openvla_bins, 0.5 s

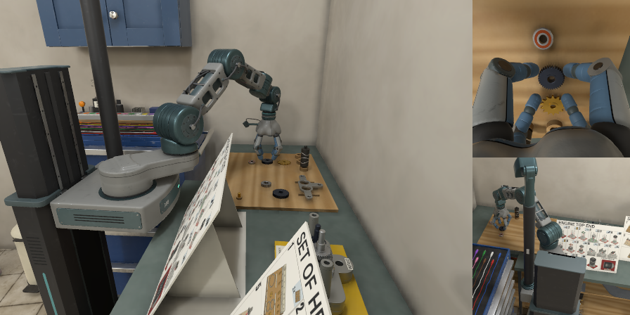R 138 -15 1262, 1 93 36, 78 -23 58, 58, tips 0 -39 158, 38 0 157, 0 38 158, -39 0 157. Base. Camera 1292, 0 -93 -36

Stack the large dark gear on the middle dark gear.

127 146 135 128 128 128 92 128 128 128 128 128 128 128 128 128 128 128 128 128 128 128
